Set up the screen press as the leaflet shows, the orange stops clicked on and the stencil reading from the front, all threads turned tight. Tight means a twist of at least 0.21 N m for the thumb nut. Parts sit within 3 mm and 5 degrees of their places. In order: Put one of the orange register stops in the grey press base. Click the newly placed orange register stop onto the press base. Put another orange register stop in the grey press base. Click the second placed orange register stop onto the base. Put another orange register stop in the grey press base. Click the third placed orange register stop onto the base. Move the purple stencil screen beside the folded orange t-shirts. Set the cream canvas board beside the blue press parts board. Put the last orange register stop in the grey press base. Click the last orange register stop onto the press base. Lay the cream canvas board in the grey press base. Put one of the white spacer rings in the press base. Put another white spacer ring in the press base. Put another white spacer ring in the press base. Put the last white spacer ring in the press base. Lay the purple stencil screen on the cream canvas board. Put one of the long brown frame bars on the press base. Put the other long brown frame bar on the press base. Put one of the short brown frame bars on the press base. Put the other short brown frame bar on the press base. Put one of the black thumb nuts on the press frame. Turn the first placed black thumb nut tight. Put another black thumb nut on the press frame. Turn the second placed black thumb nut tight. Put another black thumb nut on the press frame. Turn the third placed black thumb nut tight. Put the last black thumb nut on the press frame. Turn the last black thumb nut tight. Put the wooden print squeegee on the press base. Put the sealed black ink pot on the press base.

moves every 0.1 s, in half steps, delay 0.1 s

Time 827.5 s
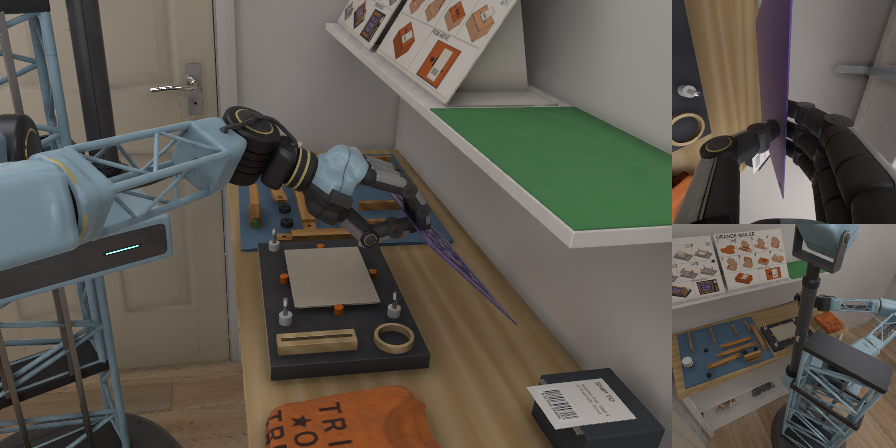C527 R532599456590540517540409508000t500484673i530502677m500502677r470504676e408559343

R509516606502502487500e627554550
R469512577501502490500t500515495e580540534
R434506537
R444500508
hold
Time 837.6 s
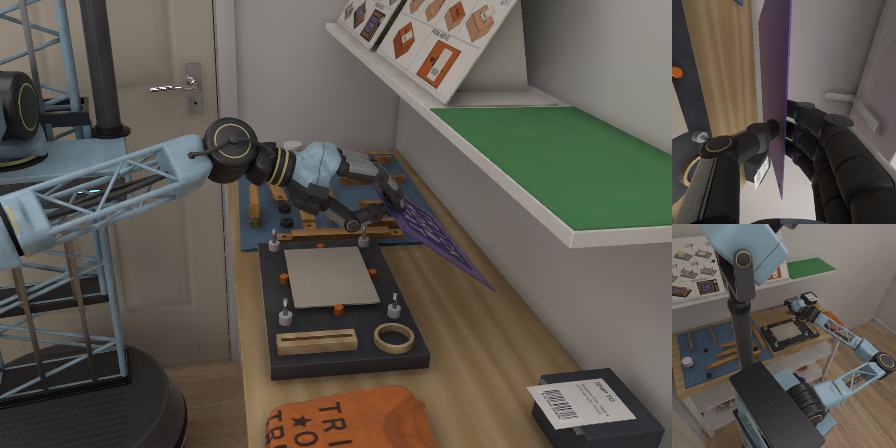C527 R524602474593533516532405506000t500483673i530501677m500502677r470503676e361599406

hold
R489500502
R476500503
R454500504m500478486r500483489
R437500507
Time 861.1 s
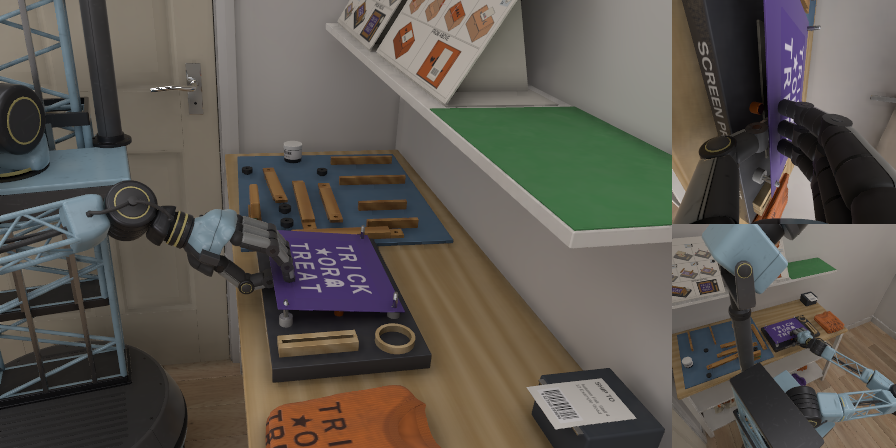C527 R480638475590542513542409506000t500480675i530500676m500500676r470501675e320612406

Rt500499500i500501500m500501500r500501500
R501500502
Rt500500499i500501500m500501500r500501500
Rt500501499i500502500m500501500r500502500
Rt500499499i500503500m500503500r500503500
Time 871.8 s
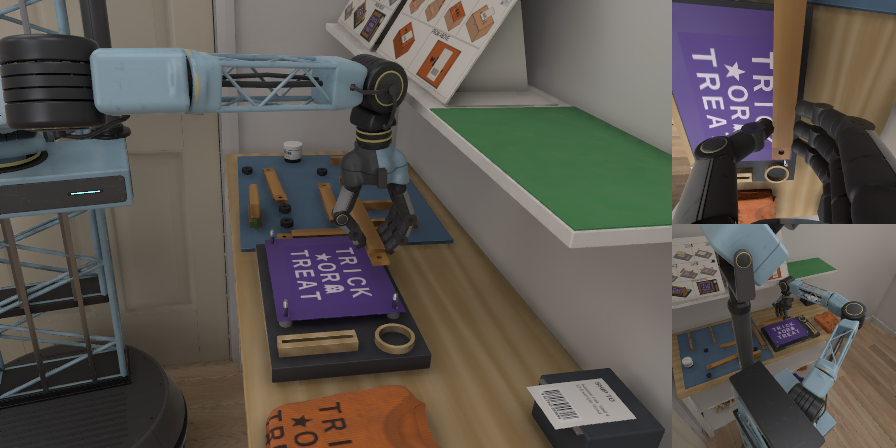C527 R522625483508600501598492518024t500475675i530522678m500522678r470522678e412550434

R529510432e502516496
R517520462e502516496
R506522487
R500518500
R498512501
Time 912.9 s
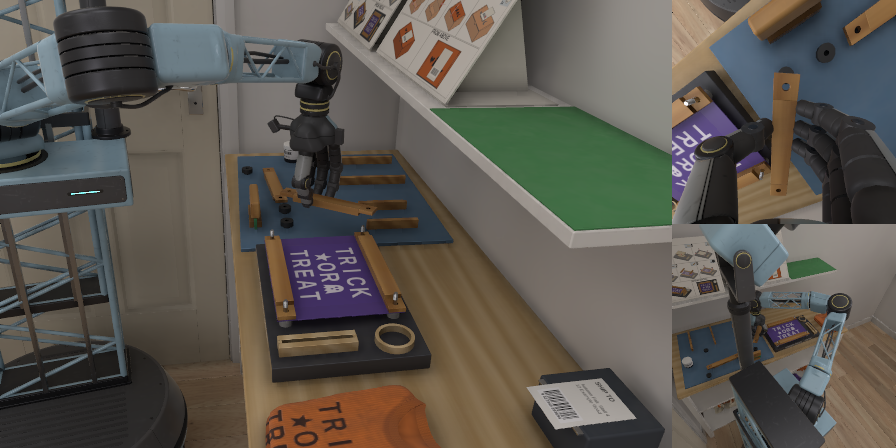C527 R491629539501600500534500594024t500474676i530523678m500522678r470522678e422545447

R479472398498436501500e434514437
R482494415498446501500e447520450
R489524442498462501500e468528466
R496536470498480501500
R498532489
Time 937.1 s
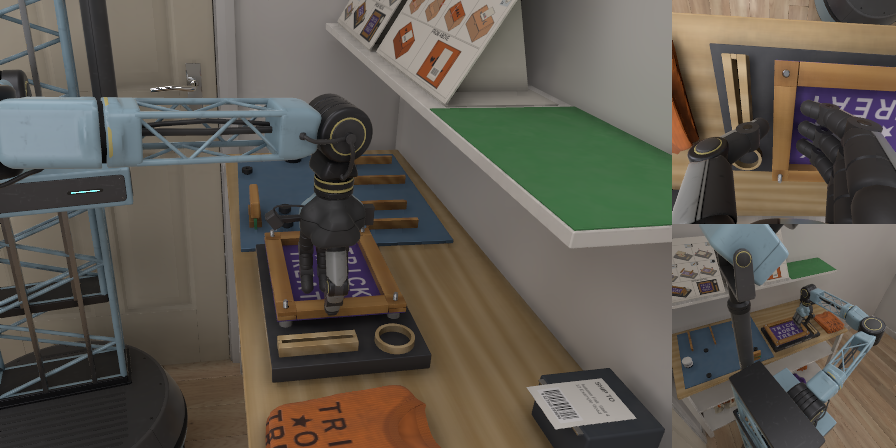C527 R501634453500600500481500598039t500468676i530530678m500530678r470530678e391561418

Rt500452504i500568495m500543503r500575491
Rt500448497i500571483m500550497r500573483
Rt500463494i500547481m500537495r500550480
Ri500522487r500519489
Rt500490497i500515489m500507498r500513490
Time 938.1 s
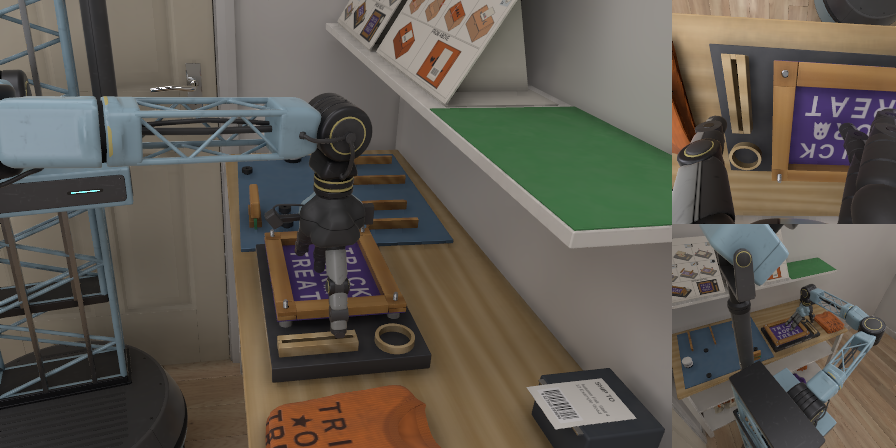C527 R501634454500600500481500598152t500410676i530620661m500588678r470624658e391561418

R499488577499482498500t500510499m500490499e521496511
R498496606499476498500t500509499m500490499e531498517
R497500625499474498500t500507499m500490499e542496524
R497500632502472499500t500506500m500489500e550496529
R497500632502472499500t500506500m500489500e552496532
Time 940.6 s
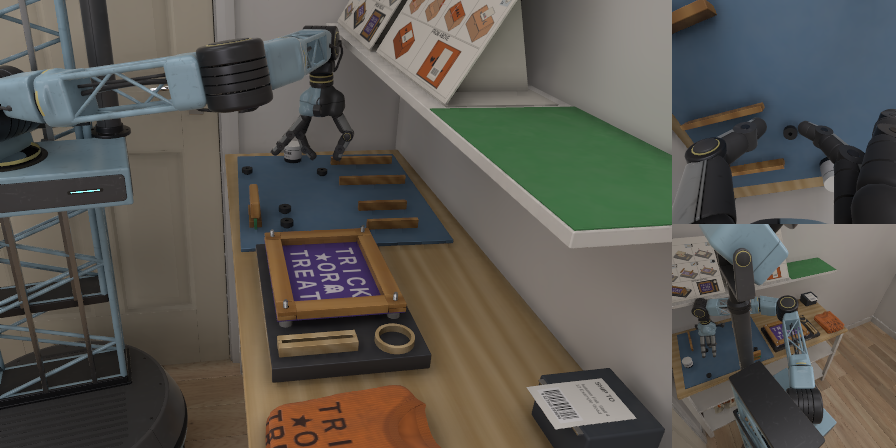C527 R496633619507600500401507514042t500464676i530623659m500530678r470623659e458561508

R499524538m500501500e508518533
R499524514i500504496r500503497
R498518501502500499500t500501500
R500510500
R502504499
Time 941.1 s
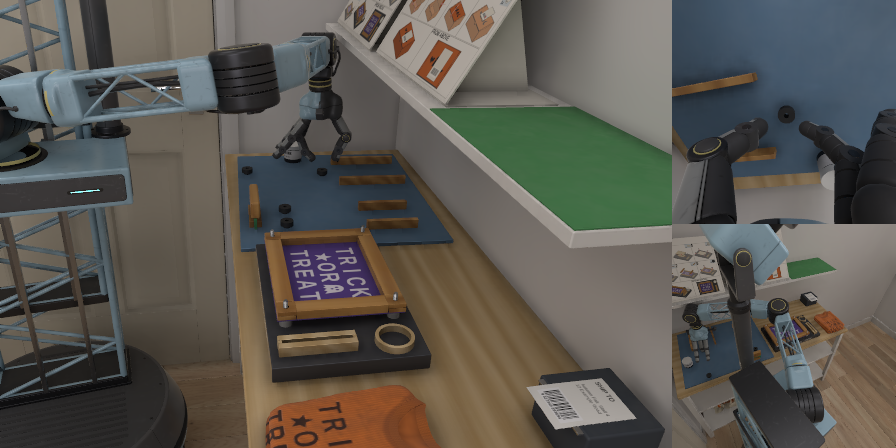C527 R495639629508600501401508507041t500466676i530622660m500531678r470622659e460565517

hold
R499500498
hold
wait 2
R498506501499500503500
R498516501499500505500
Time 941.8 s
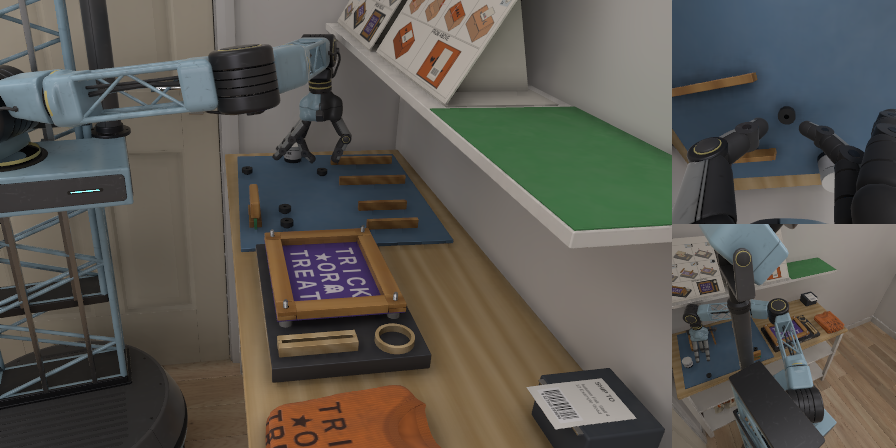C527 R496640629508600501401508507041t500466676i530622660m500531678r470622659e460565517

R500528500498498508500
R499534498497498511500e505530513
R498528501498500508500e504530507
R498520501e502514503
R500510500e501504502
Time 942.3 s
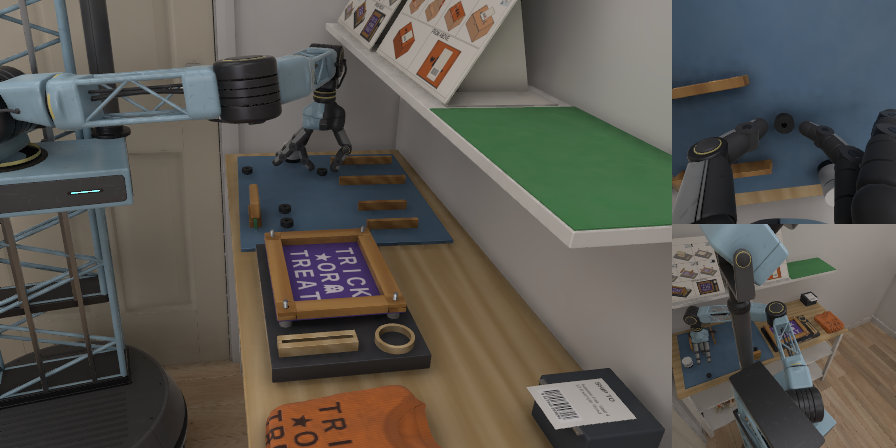C527 R495647629501600499400501506041t500466676i530622660m500531678r470622659e461571519

R500506500
hold
hold
Rt500502500i500503497m500499500r500502498
Rt500505500m500495500
hold
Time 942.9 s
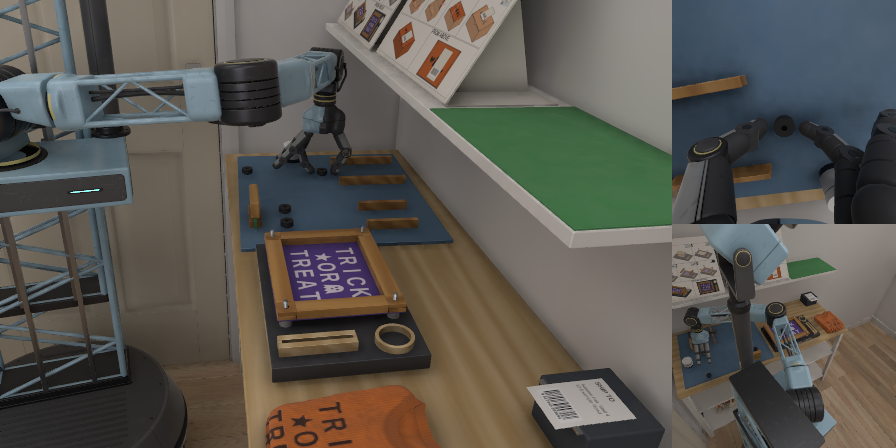C527 R496648629501600499400501506041t500467676i530622660m500531678r470622659e461572519

Rt500505500r500503497
Rt500505500m500495500
Rt500505500
Rt500505500m500496500
Rt500501500m500499500
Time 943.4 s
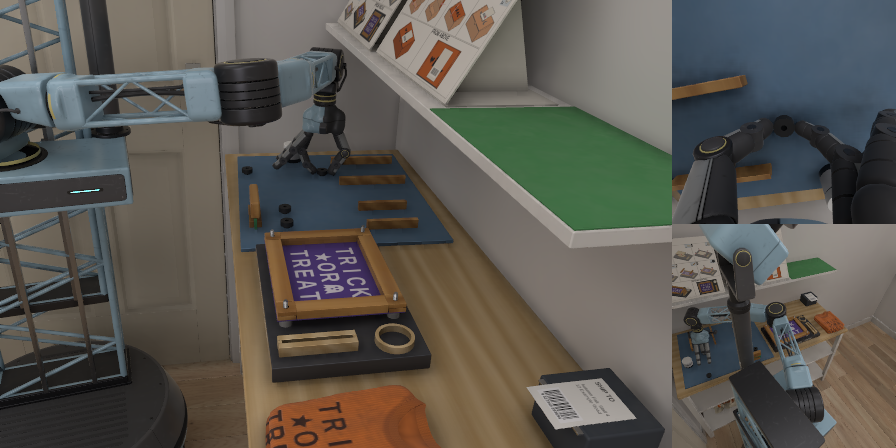C527 R496648629501600499400501506027t500473676i530621660m500524678r470621660e461572519

Rt500502499i500503497m500496498r500503497
Rt500504498i500499500m500491497r500500499
Rt500507498i500495504m500488496r500496504
Rt500507498i500493505r500493505
Ri500494504r500493505
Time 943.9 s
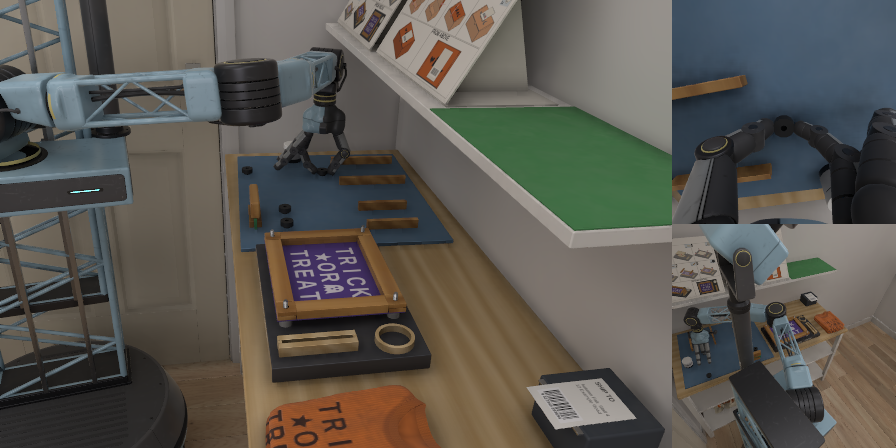C527 R496648629501600499400501506024t500475675i530617664m500522677r470617663e461572519

Rt500507498i500496503r500492505
Rr500492505
R498498501i500502499r500492505
R500486500r500492505
R500470500501500497500r500493504
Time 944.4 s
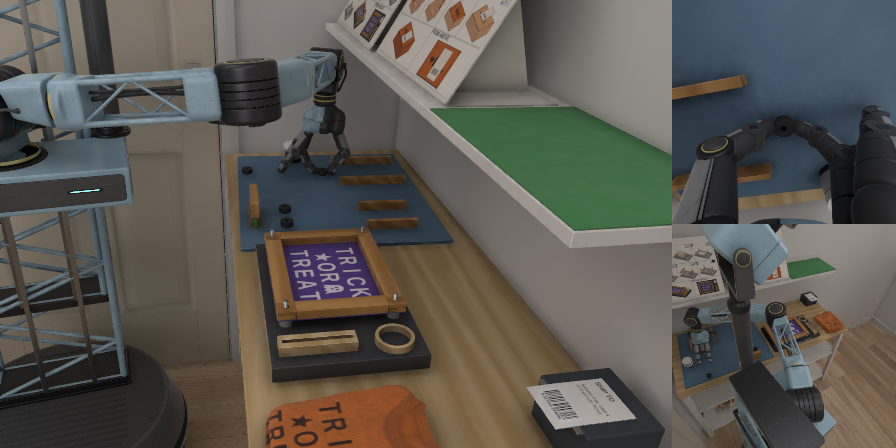C527 R495648629501600499400501506024t500475675i530608670m500522677r470606671e461572519

R499448494502500492500e493468481
R493434481503502486500e491458468
R487434443500508496500i500499500r500498501e485460439
R481446405498512508500e481470418
R479468382498514513500e475482396
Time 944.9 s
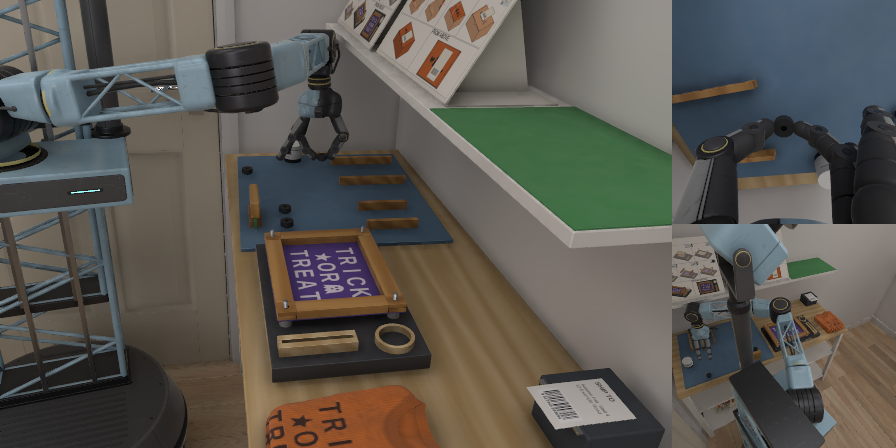C527 R494635624507600500401507509023t500475675i530608670m500522677r470600675e459563512

R474486374499516510500i500495503r500498501e469488386
R473494372499518505500i500493504e462492381
R473496372499516503500e455492380
R473498372499516503500e448492385
R474496371498516501500i500497501r500499500e442488390
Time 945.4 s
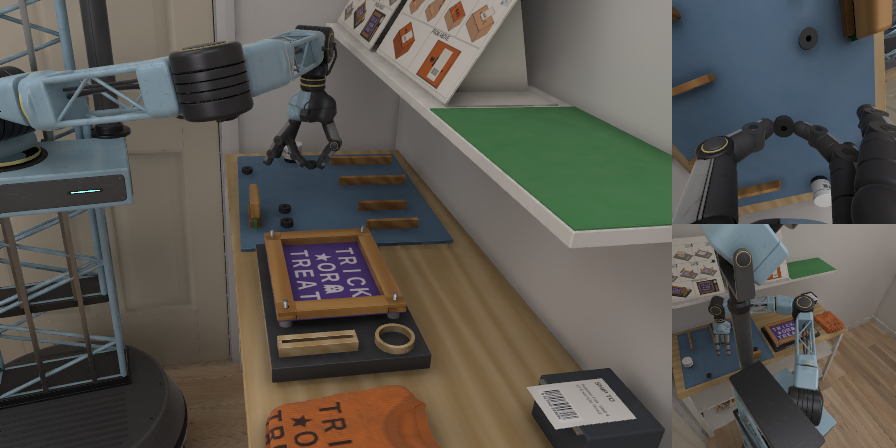C527 R488631591501600500403502523023t500475675i530601674m500522677r470598676e450559482

R474496371498516501500e436492392
R473494372499516503500i500497501r500499500e430496395
R473496372499518503500i500496501r500498501e424496399
R473496372499518503500e418492405
R473496372498516501500e413494408
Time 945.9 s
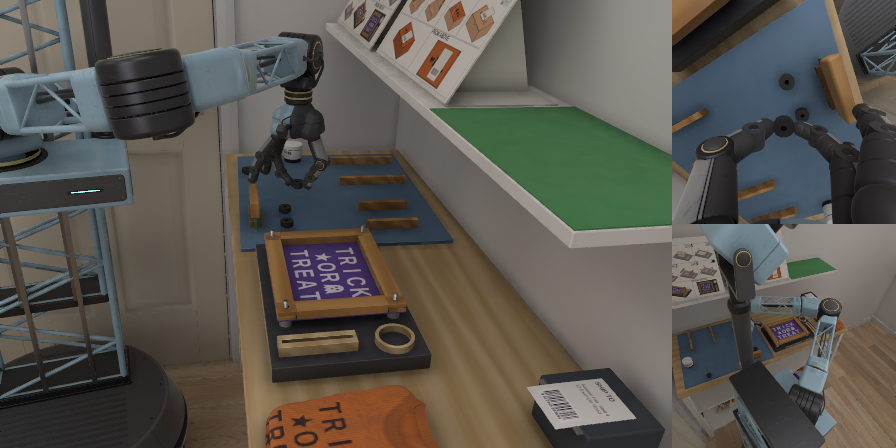C527 R481630557501600499407501538023t500475675i530597675m500522677r470596676e432557452

R474496374498516501500e413500417
R475496380498516501500e414502426
R476496389498514501500e415498434
R479498406498512501500e428500450
R484500426498510501500
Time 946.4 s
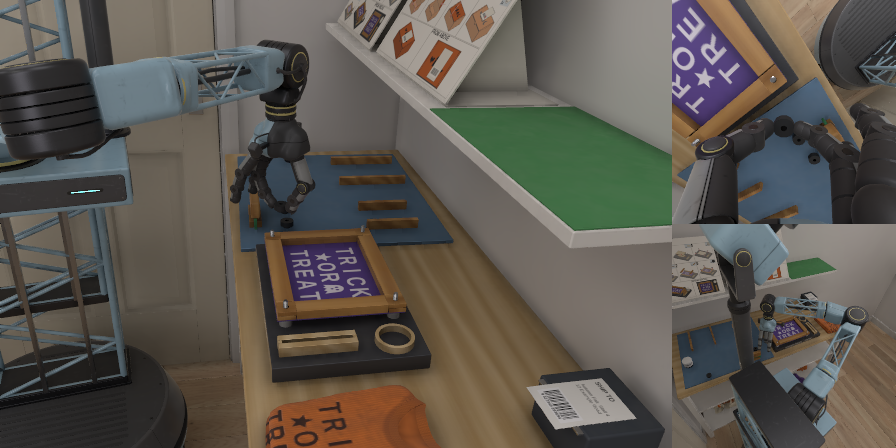C527 R475629524501600499414501551023t500475675i530594676m500522677r470595677e408557429

R491506450
R494508471498504501500
R497508488
R500506496
R500504500
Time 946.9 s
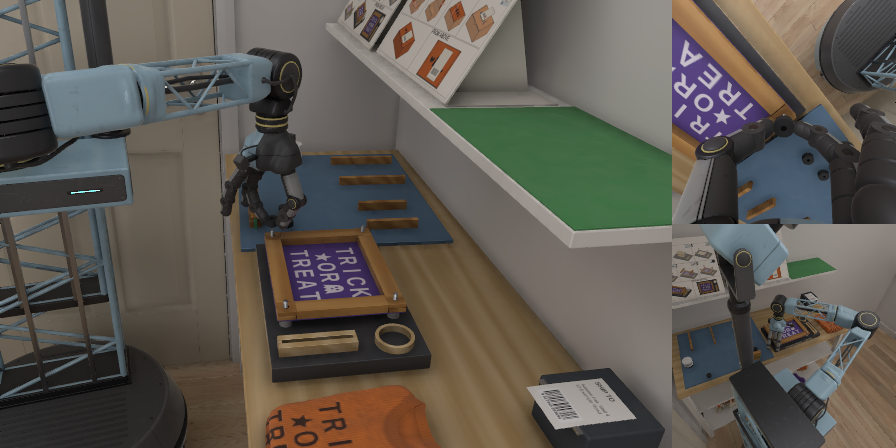C527 R472630511500600498417501555023t500475675i530594676m500522677r470594677e398557423

hold
hold
hold
R500502500
R500504500
R500506500
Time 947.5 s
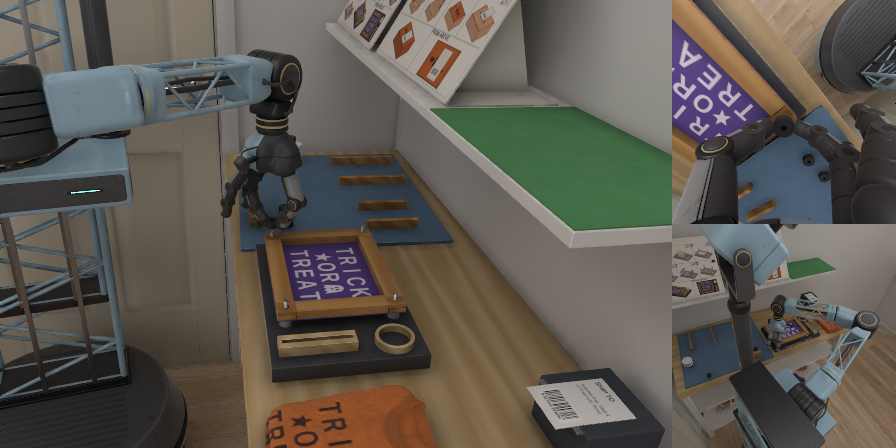C527 R472631511500600498417501555023t500475675i530594676m500522677r470595677e399557423

R500508500
R500508500502500499500
R498508501e501516497
R497510499e501514497
R500512500
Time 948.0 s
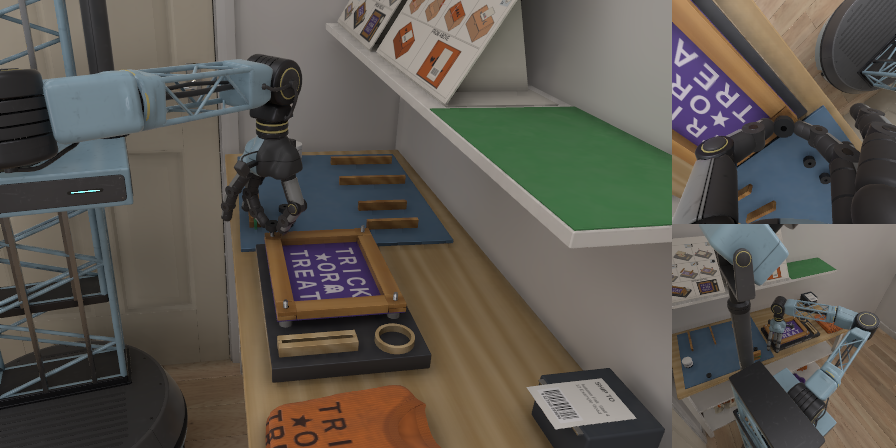C527 R472633511501600499417501556023t500475675i530594676m500522677r470594677e399559423

R500508500
hold
hold
R500500500500534500500e499490503
R500500500500570500500e498480504
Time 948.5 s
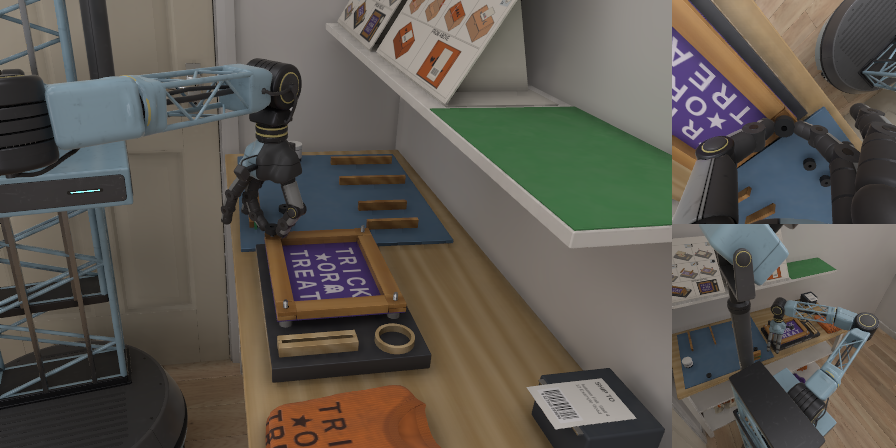C527 R472634512501600499417501555023t500476675i530594676m500523677r470594677e399560422

R502500499500584500500
R502500499500584500500e500474507
R500500500500584500500
R500500500500584500500e497474507
R500500500500584500500
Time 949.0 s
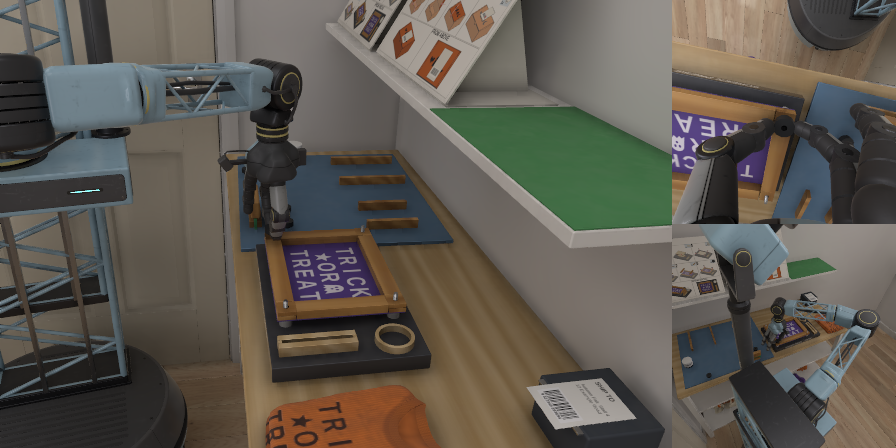C527 R473635511500600499475501597023t500476675i530594676m500523677r470595677e398553424

R502500499500584500500e497474507
R500500500500584500500
R500500500500584500500e496470509
R500500500500584500500e496472509
R502500499500584500500e496474509
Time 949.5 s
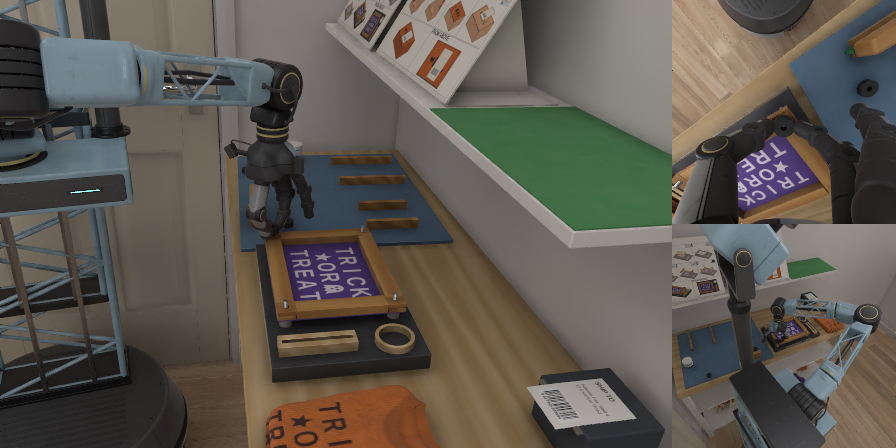C527 R473635511500600498551501586023t500475675i530595676m500522677r470595677e397545427

R500500500500584500500
R500500500500584500500e495466512
R500500500500584500500e495468512
R502500499502586499500e495466515
R500500500499586498500e495464515
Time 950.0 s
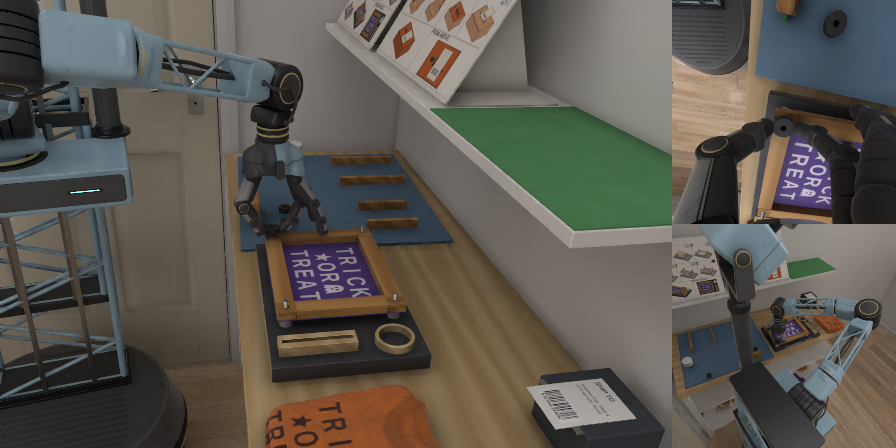C527 R472635511500600499597501524023t500475676i530595676m500522677r470595677e397536430

R500500500500584500500
R500500500500586500500e495462519
R500500500500588500500
R500500500500588500500e497462523
R500500500499586498500m500491498
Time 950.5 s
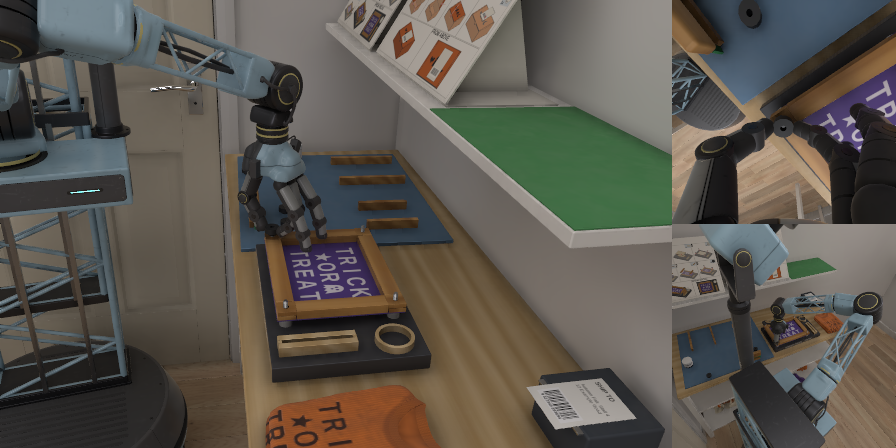C527 R472635511500600499584500446023t500475676i530595676m500521677r470594677e395526435

R500500500499586498500e497460527
R501500502500588500500
R502502499500588500500e497460530
R502500499500588500500
R502500499500588500500e498460536
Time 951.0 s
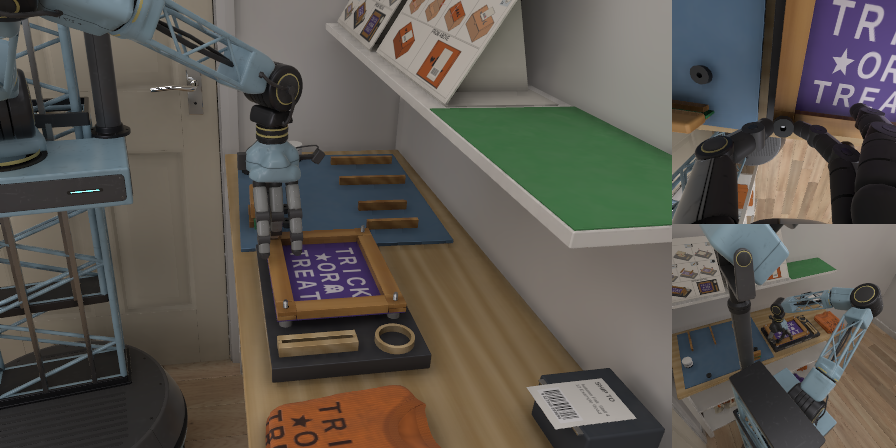C527 R472635511500600499518499402023t500475676i530595676m500522678r470594677e395514443

R502500499500588500500e499460538
R502502499499590498500m500492497e500460539
R502500499499568498500t500504499m500496499
R502500499500532500500t500499500m500499500
Rm500499500
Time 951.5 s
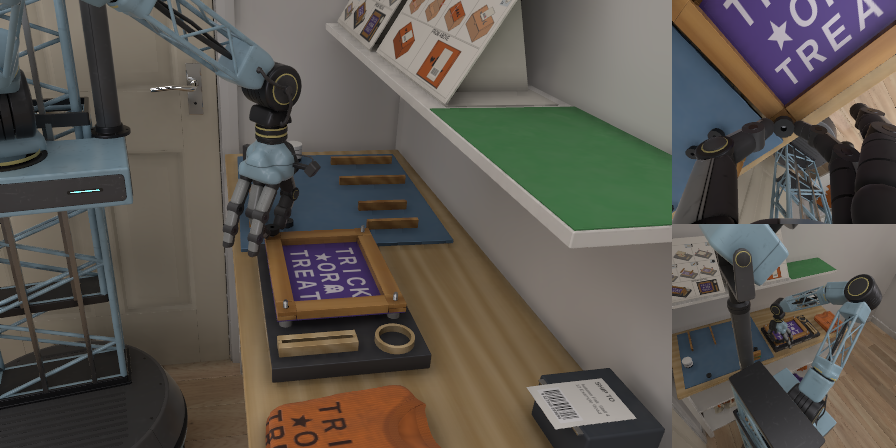C527 R472635512500600499444499417024t500475676i530595676m500522678r470594677e394504453

Rm500501500
Rt500499500
Rt500498500i500502499m500502500r500502499
Rt500496500m500504500
Rt500496500m500503500
Rt500498500i500510495m500503500r500510495
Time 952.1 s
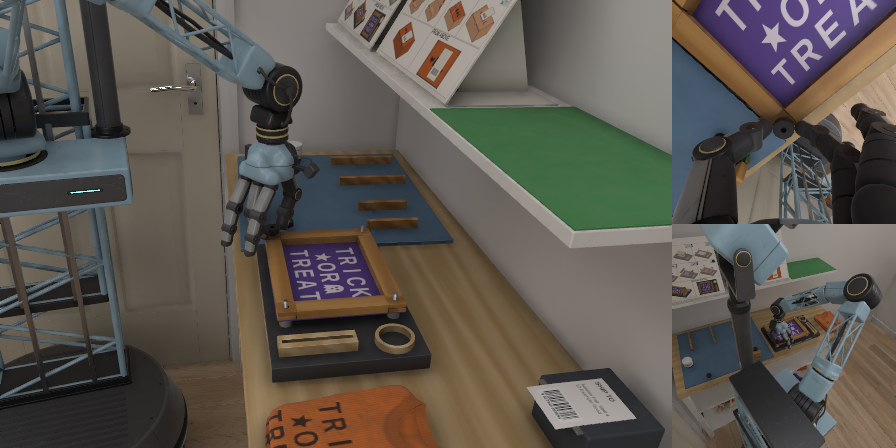C527 R472635511500600499442499419031t500471676i530596675m500526678r470596676e394503454

Ri500515492r500517490
Ri500521487r500522486
Ri500518488
Ri500514490r500513490
hold
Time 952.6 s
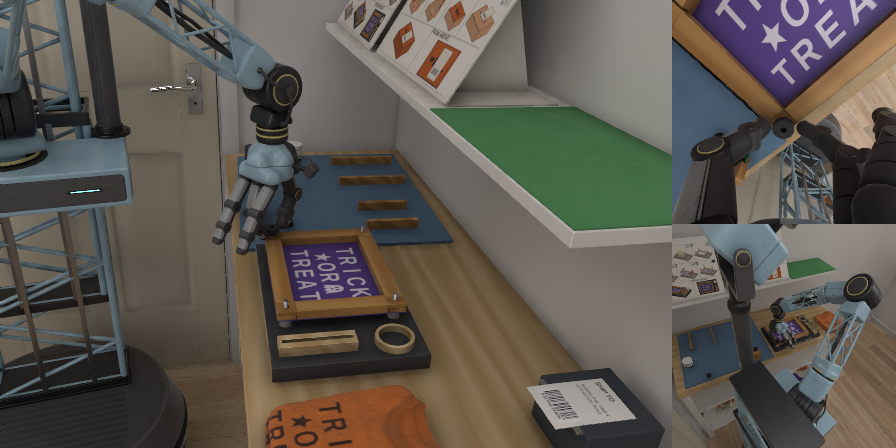C527 R472635511500600499442499419034t500470676i530618662m500528678r470618663e394503454

Ri500504497r500505496
R498498501500476500500i500502498
R499498503500440500500r500501499e501528471
R500498500500416500500e501542458
R502500499500410500500e501546458
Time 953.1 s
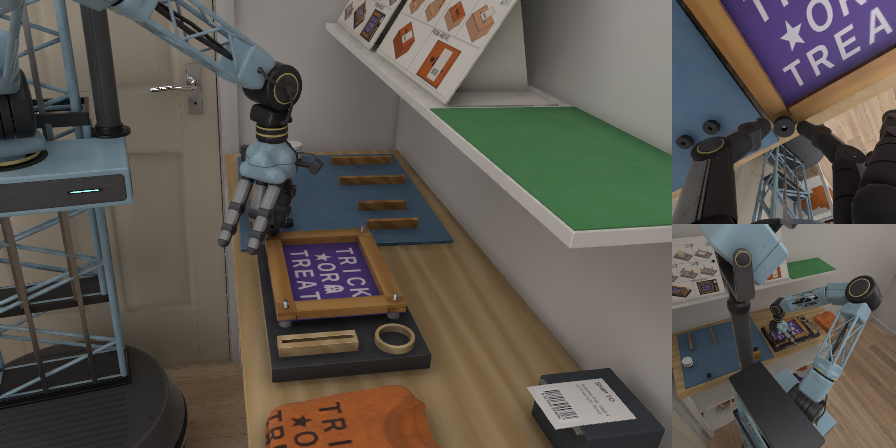C527 R472634512500600499467499405034t500470676i530624657m500528678r470624658e394506451

R500498500500410500500r500503497e503546461
R500500500500412500500
R500500500500412500500e503544466
R499500503500414500500
R500500500500414500500e503544470
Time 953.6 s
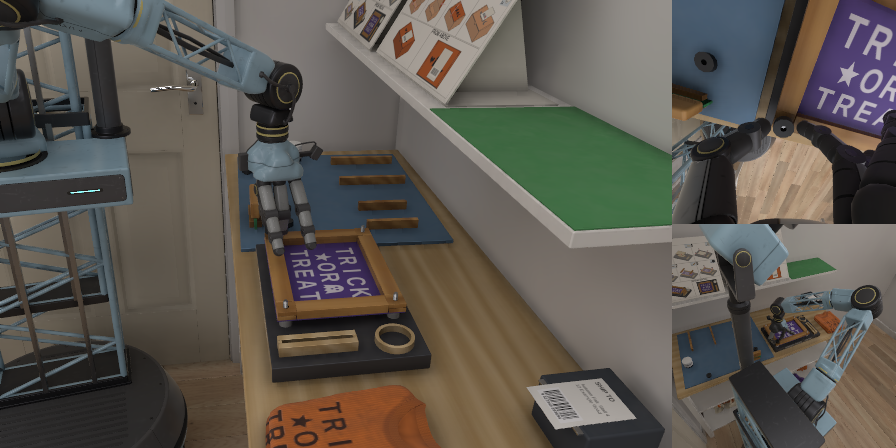C527 R472634512500600499549499413035t500470676i530624657m500528678r470622660e395518441

R500500500500414500500r500504496
R500500500500414500500e504546472
R498500501500414500500
R500502500501414502500r500503497e506542478
R500500500500414500500e505540481
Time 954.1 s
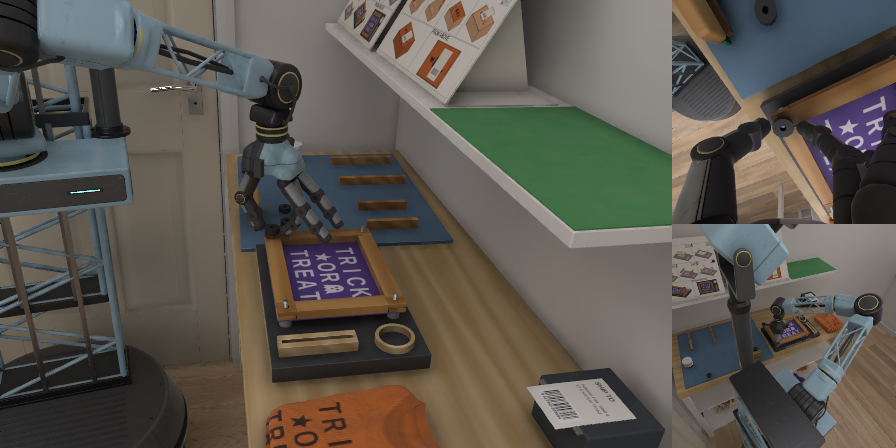C527 R472634511501600499597499475035t500470676i530624657m500528678r470622660e396529433

R500500500500414500500e503538482
R498500501500414500500e505536485
R500500500500416500500r500503497e506536487
R500500500498418501500e506534487
R500500500500418500500
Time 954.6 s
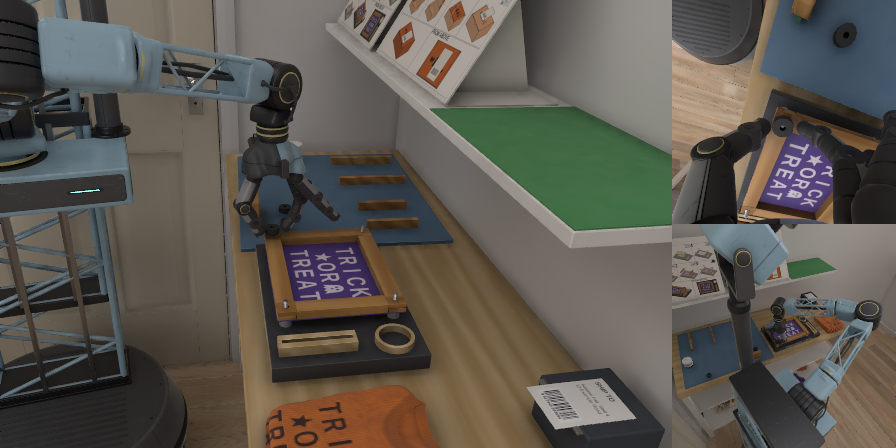C527 R473634512500600499585500552035t500470676i530624657m500528678r470621661e397539428

R500500500500416500500r500503497e504530491
R498500501500416500500e506536490
R498500501500418500500
R500500500498418501500r500503497e507532491
R500498500500416500500
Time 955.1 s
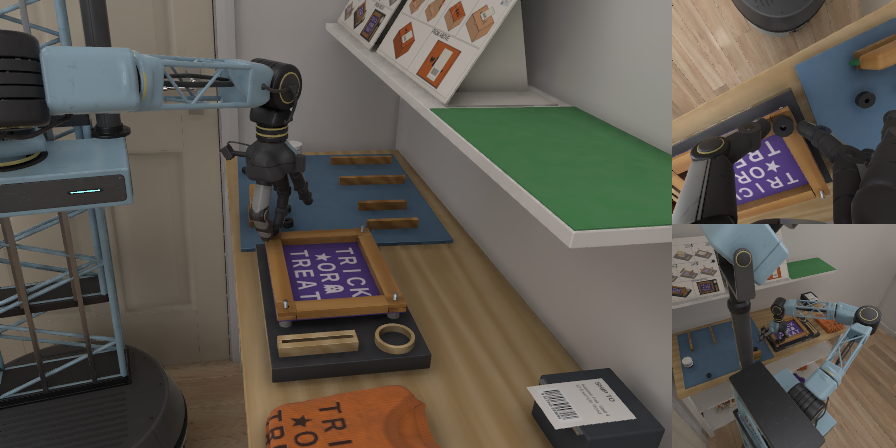C527 R472634511500600499524501597035t500470676i530624657m500528678r470619662e397548425

R500500500500416500500r500503497e503526493
R498500501500418500500r500507494e503526493
R498500501500418500500e503528493
R500500500500418500500e504526495
R500500500498418501500e507526496
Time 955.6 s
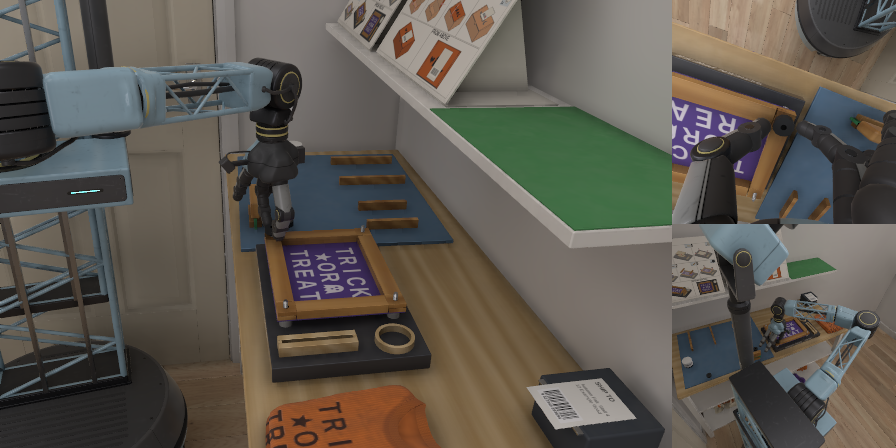C527 R472634512500600499448501585035t500470676i530624657m500528678r470623659e398556423

R500502500500416500500
R500500500500416500500e502522496
R497498499500418500500e502524496
R500500500500418500500e502522496
R500500500500418500500e502520496
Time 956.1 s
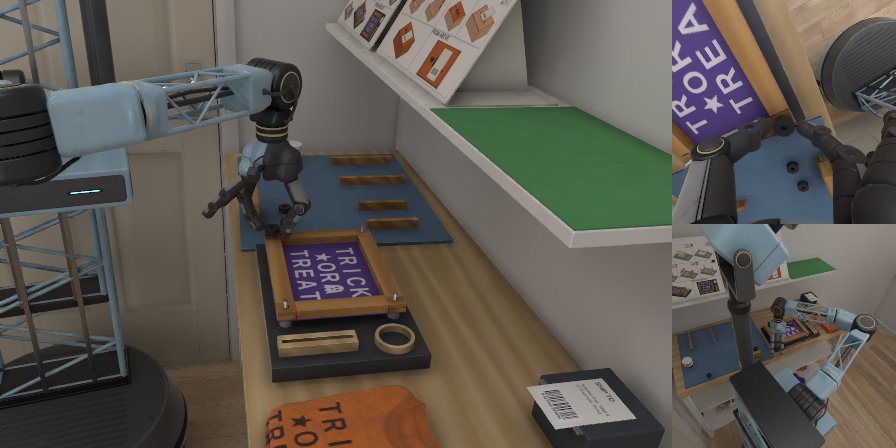C527 R472634512500600499403500524035t500470676i530624657m500528678r470625657e399563422

R500500500500416500500e502522496
R500502500500416500500t500502500m500498500e503522498
R500502500499418498500t500505500m500495500e504522500
R500502500499418498500m500495500
R500502500500432500500t500505500m500495500e501514497
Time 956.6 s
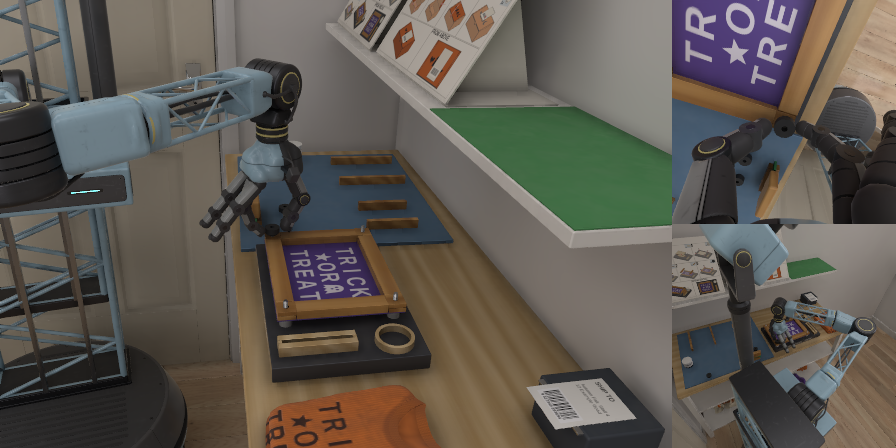C527 R472635511501600499414500448030t500472676i530624657m500525678r470625657e400569421

R500502500500466500500t500502499i500499501m500495498r500499500
R500502500500492500500t500506498i500495505m500488496r500496503
Rt500510496i500493506m500481493r500493506
Rt500507497i500493506m500486495r500492506
R500500500500516500500t500508497i500492506m500485495r500492506
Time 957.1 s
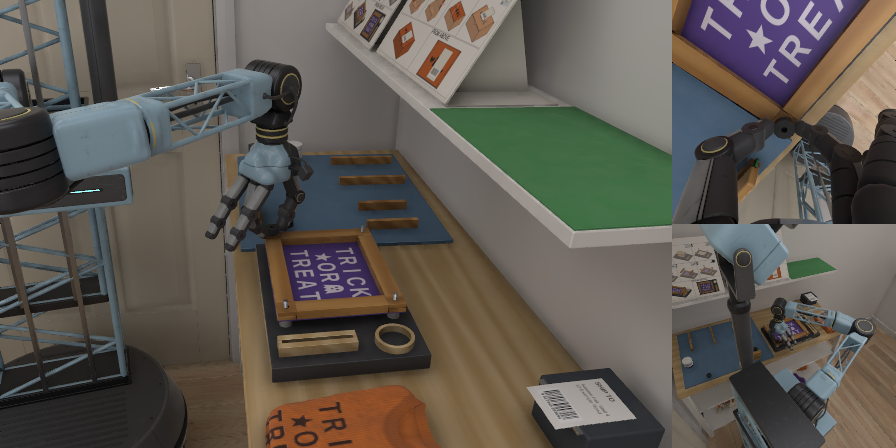C527 R472635511501600499429500430024t500475675i530620661m500523678r470620661e400571421

R500500500500548500500t500505499i500492506m500491497r500492506e502494503
R500500500500574500500i500492506m500489497r500492505
R500500500500584500500t500507498i500492505m500487496r500492505e499484503
R498500501500584500500t500509498i500492505m500484495r500492505
R501500502500584500500t500511496i500493504m500481493r500492505e499480503
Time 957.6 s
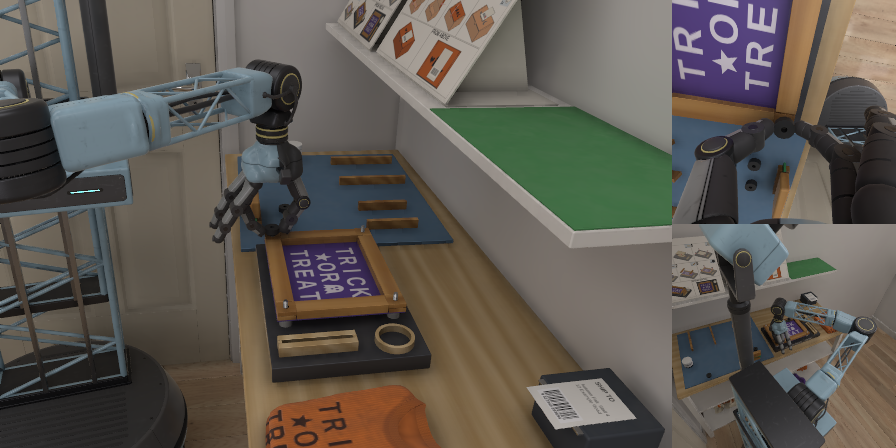C527 R472635511500600499402500478025t500475675i530608670m500523678r470608669e400568421

R501498502500584500500t500512496i500493504m500480492r500492505e499482503
R501500502500584500500i500494503r500492504
R501500502500584500500i500495502e498478504
R501498502500582500500i500496502m500479492r500496502e497480502
R501498502500582500500i500496502r500497501e497480502
